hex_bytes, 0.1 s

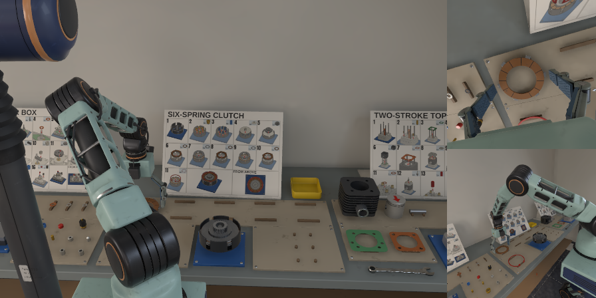R -283 802 1139, -1 100 0, 100 1 -6, 128. Base. Camera 824, -1 47 88, 100 2 0

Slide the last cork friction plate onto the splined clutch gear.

80280582780080080011B800800800
